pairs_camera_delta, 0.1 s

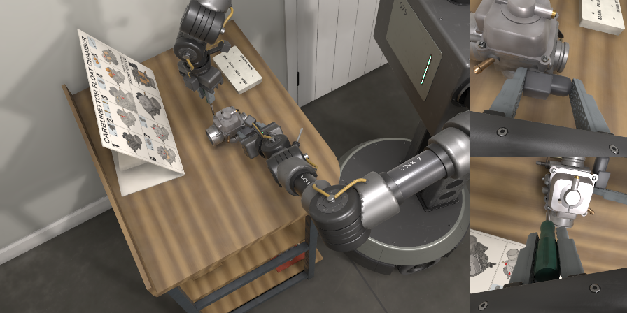R -77 -164 1288, 12 49 86, 77 51 -39, 20. L 43 -74 1373, -32 -32 89, 87 -48 15, 50. Base. Camera 1989, -12 -49 -86

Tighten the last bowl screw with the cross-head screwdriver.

R: position x=+3 y=+1 z=-1 rotation rx=-3.8 ry=-15.4 rz=-27.2 grip=-10 | L: position x=+0 y=+0 z=+0 rotation rx=-0.2 ry=-0.1 rz=+0.1 grip=-9
